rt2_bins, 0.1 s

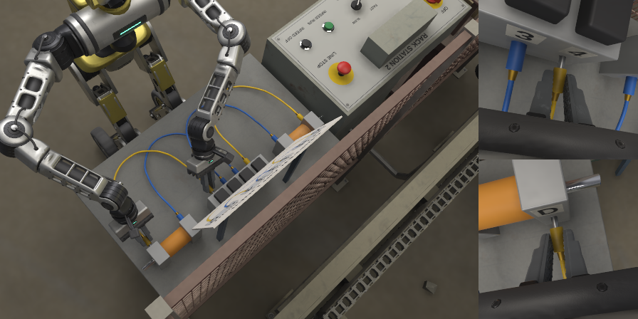R 610 -333 65, 50 2 -86, 4 -100 1, 14. L 599 -86 63, 51 -25 -82, 4 -95 31, 14. Base. Camera 916 -379 1442, -22 29 -93, 64 76 8

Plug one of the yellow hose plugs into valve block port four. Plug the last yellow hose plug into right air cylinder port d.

0 132 128 128 128 128 128 255 132 128 128 128 128 128 255 128 128 128
